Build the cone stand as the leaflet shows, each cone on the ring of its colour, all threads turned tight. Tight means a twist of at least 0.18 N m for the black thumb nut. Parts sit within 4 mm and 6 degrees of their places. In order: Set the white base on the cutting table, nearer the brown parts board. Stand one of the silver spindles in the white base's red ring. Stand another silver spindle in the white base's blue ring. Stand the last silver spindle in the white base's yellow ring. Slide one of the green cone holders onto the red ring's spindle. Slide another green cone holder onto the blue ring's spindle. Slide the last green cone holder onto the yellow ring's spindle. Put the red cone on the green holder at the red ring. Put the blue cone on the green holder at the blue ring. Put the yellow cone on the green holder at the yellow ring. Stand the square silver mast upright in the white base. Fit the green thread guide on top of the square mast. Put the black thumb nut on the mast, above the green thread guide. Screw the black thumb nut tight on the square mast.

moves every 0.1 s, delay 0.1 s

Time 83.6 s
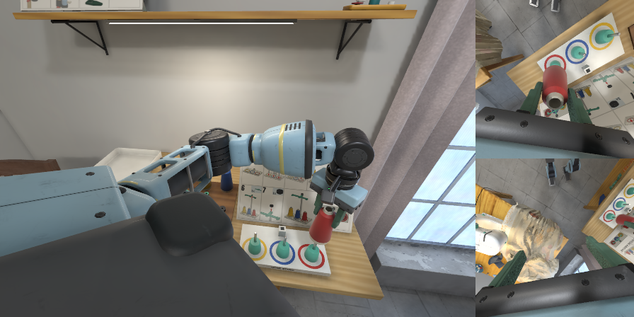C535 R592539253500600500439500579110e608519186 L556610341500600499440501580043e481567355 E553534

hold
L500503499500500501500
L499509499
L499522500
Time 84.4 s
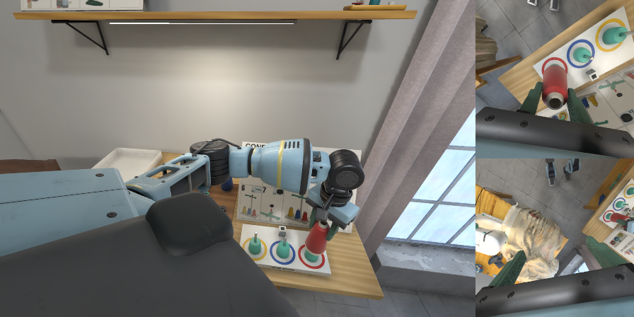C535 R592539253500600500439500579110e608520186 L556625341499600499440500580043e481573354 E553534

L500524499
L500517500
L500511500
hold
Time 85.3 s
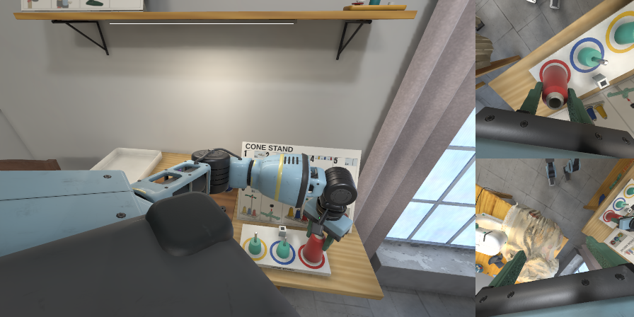C535 R592539253500600501439500579110e608519186 L556636341499600500440500580044e480579353 E553534

hold
hold
hold
hold
L500490500
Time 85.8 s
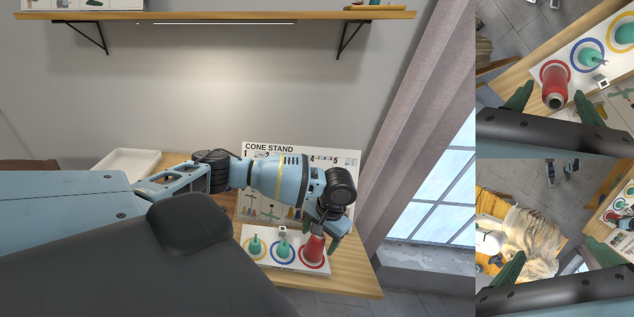C535 R592539253500600501439500579110e608519186 L556636341499600500440500580074e480579352 E553534

L500473501e500485505
L498458504500501499500
L494452508500503498500
L485455517500505498500
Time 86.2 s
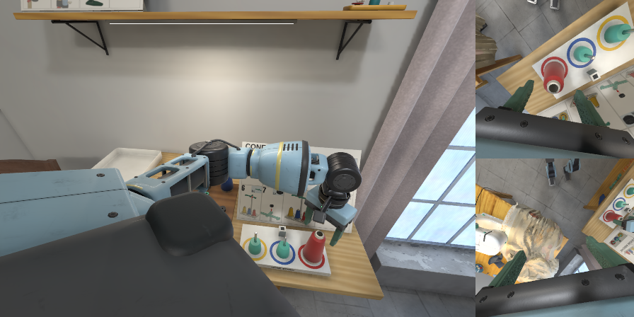C535 R592539253500600501439500579110e608519186 L555623342501600500441501580074e480574354 E553534

L475465529500506497500
L468473537500507497500
L466478539500507497500
L467480539500507497500
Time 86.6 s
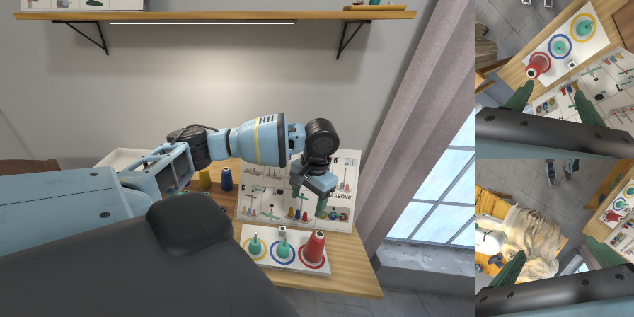C535 R592539253500600501439500579110e608520186 L544608355505600500449503586074e468567359 E553534

L466481540500506496500e461485504
L465480541501506496500
L465480540501506497500
L466480540501506497500
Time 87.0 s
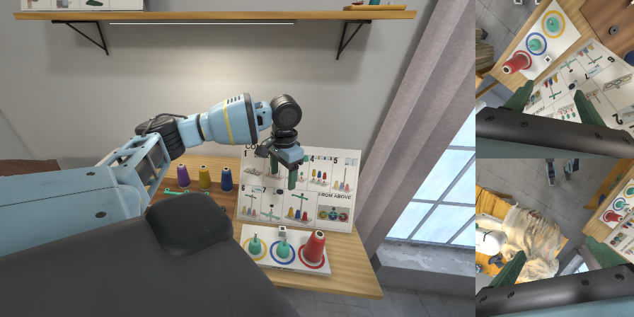C535 R592539253500600501439499579110e608520186 L529600372511599500457505590074e451561361 E553534

L467480539501507497500
L467481539501507497500
L465480540501506497500
L465480540501506497500
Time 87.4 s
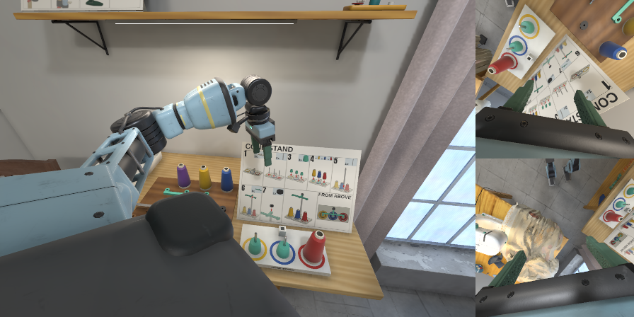C535 R592539253500600501439499579110e608519186 L515591389516599499467506594074e439557360 E553534

L465480541502507497500
L467480540502507497500
L466480540502506497500
L466485539502506496500e498491500
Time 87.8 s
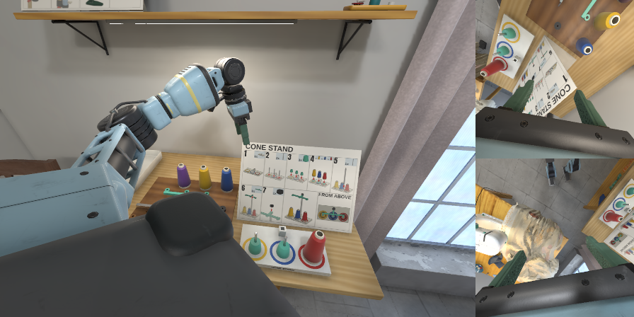C535 R592539253500600501439500579110e608519186 L500582406521598499476506597074e434554359 E553534

L466495539502506496500e501492501
L471513533502506497500
L484536520502506497500
L493552510502507497500
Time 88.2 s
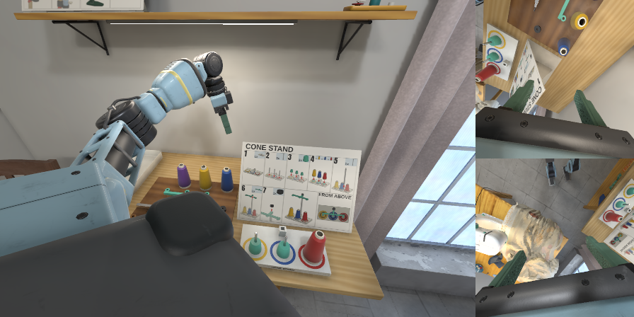C535 R592539253500600501439500579110e608520186 L487584421526596499486505599074e434552359 E553534

L499556503503507497500
L500556500503506496500
L501557499502506496500
L500552500502505497500
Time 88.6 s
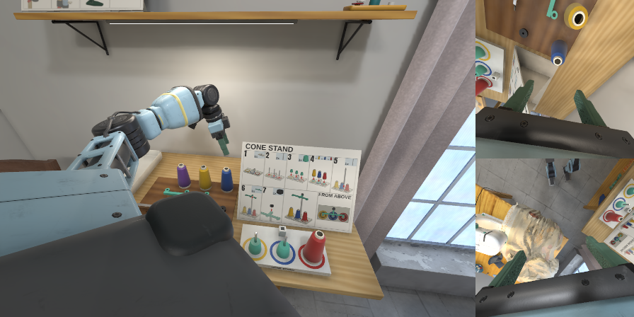C535 R592539253500600501439500579110e608520186 L486608422531595500496502600074e430558357 E553534

L501545500502504497500
L501530500501503498500
L500513499
L500502500
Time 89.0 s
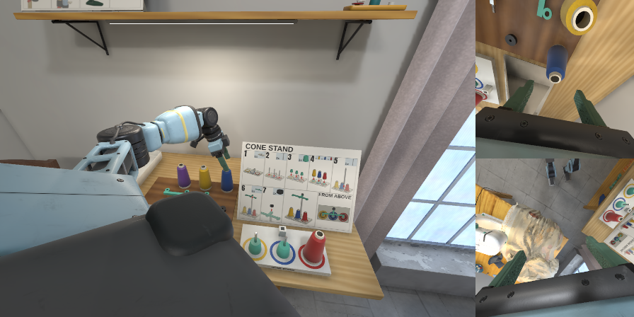C535 R592539253500600501439500579110e608520186 L486624423534594500501500600074e430564356 E553534

hold
hold
L501514499e501501500
L502529498
L501535498
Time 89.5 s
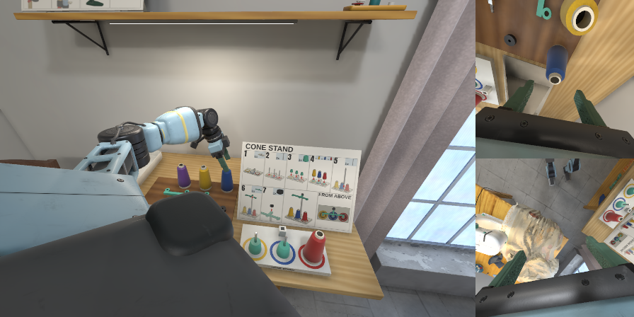C535 R592539253500600501439500579110e608520186 L486626422534594500501500600074e430564356 E553534

L500530499
L500518500
L500506500
hold
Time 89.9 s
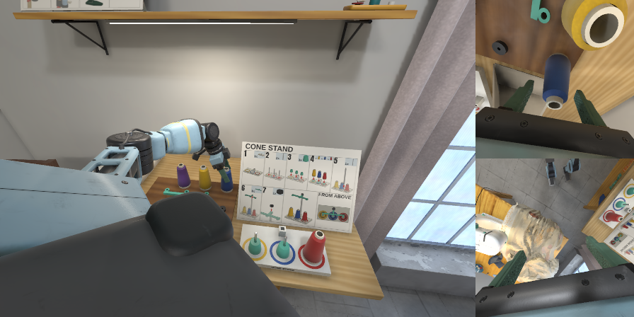C535 R592539253500600501439500579110e608519186 L487638422534594500501500600074e432569356 E553534

hold
L500500500500500500463
hold
hold
hold
